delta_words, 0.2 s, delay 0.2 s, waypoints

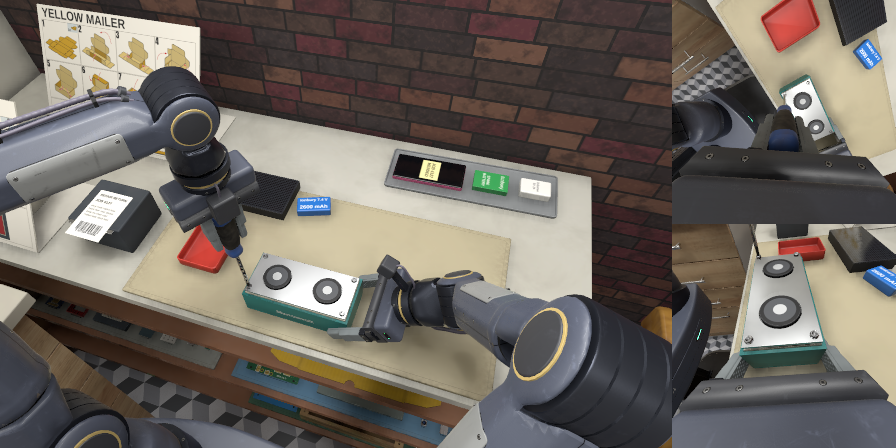R -13 715 373, -77 58 26, 32 0 95, 90. L -177 519 391, 0 100 0, 80 0 60, 29. Base. Camera 1542, -3 79 61, 100 4 0

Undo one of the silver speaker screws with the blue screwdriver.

R left 1 down 1 tipaway 0 close 10 L right 3 up 20 away 15 ccw 10 close 28 B500500500
